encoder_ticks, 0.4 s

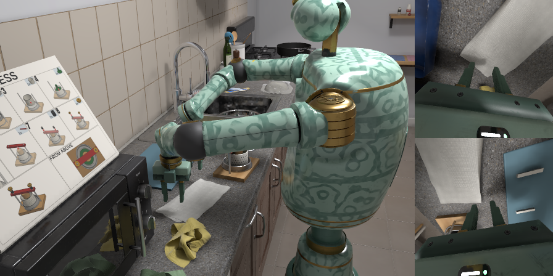R joints 89 26 -105 93 111 -92 12, 461 -125 70, -1 -7 -100, 99 -11 0, 28. L joints 89 19 -108 84 111 -83 6, 482 81 58, 1 0 -100, -99 -10 -1, 41. Torso joints 430. Base. Camera 128 1126 726, 20 -90 -39, -98 -21 -4
3058,2347,851,3102,3313,1005,2181,28,3063,2263,819,3007,3312,1100,2120,41,430,0,0,2048

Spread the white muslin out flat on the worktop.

3060,2374,880,3133,3317,1005,2085,28,3088,2288,789,3081,3301,1125,2342,41,430,0,0,2048
